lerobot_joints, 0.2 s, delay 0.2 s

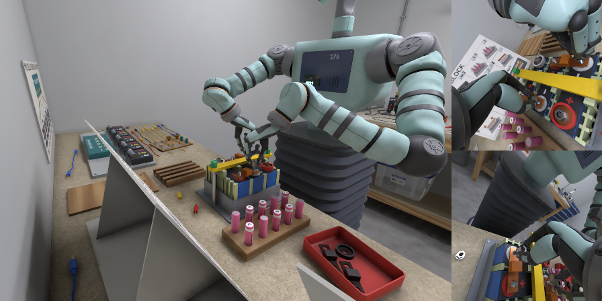R joints 57 29 -51 88 141 -122 -44, 369 -53 135, -1 0 -100, -88 48 1, 2, tips 13 29 104, 13 49 105, 5 38 52. L joints 38 30 -43 118 61 -103 69, 423 51 136, 0 0 -100, -88 48 0, 1, tips 13 -30 104, 13 -51 105, 6 -37 53. Torso joints 352. Base. Camera 831 476 378, -55 -76 -34, -81 58 2
{"right_j1.pos": 56.6, "right_j2.pos": 29.0, "right_j3.pos": -51.3, "right_j4.pos": 88.5, "right_j5.pos": 140.7, "right_j6.pos": -122.5, "right_j7.pos": -43.9, "right_grip.pos": 2, "right_thumb_x.pos": 12.9, "right_thumb_y.pos": 29.0, "right_thumb_z.pos": 103.9, "right_index_x.pos": 13.3, "right_index_y.pos": 49.0, "right_index_z.pos": 105.0, "right_middle_x.pos": 5.4, "right_middle_y.pos": 37.9, "right_middle_z.pos": 52.5, "left_j1.pos": 37.8, "left_j2.pos": 29.9, "left_j3.pos": -42.6, "left_j4.pos": 118.2, "left_j5.pos": 60.9, "left_j6.pos": -102.9, "left_j7.pos": 68.7, "left_grip.pos": 1, "left_thumb_x.pos": 12.9, "left_thumb_y.pos": -30.5, "left_thumb_z.pos": 104.0, "left_index_x.pos": 13.1, "left_index_y.pos": -50.6, "left_index_z.pos": 104.8, "left_middle_x.pos": 5.7, "left_middle_y.pos": -37.4, "left_middle_z.pos": 52.9, "t1.pos": 352.4, "forward.pos": 0.0, "left.pos": 0.0, "turn_left.pos": 0.0}

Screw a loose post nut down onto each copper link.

{"right_j1.pos": 56.3, "right_j2.pos": 28.9, "right_j3.pos": -51.4, "right_j4.pos": 88.8, "right_j5.pos": 139.8, "right_j6.pos": -122.2, "right_j7.pos": -43.8, "right_grip.pos": 0, "right_thumb_x.pos": 14.7, "right_thumb_y.pos": 43.6, "right_thumb_z.pos": 98.5, "right_index_x.pos": 16.0, "right_index_y.pos": 33.6, "right_index_z.pos": 99.0, "right_middle_x.pos": 5.4, "right_middle_y.pos": 37.9, "right_middle_z.pos": 52.3, "left_j1.pos": 37.3, "left_j2.pos": 29.9, "left_j3.pos": -42.8, "left_j4.pos": 118.2, "left_j5.pos": 60.2, "left_j6.pos": -102.4, "left_j7.pos": 68.3, "left_grip.pos": 0, "left_thumb_x.pos": 14.8, "left_thumb_y.pos": -44.6, "left_thumb_z.pos": 99.3, "left_index_x.pos": 16.1, "left_index_y.pos": -36.7, "left_index_z.pos": 99.9, "left_middle_x.pos": 5.6, "left_middle_y.pos": -37.4, "left_middle_z.pos": 52.8, "t1.pos": 352.4, "forward.pos": 0.0, "left.pos": 0.0, "turn_left.pos": 0.0}
